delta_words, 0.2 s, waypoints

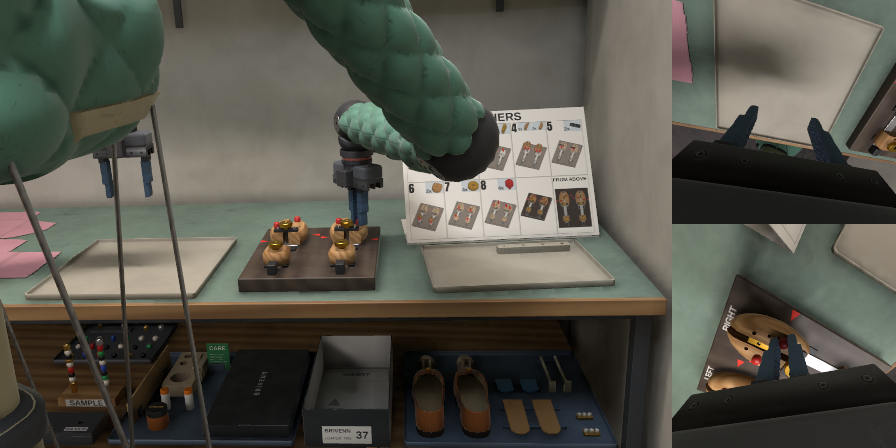R 28 430 1455, 0 100 0, 62 0 -79, 12. L -441 334 1412, 0 100 0, 100 0 -9, 70. Base. Camera 507, -1 29 96, 100 5 0

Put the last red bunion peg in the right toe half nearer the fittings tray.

R down 2 close 12 L right 0 tipaway 0 B500500499
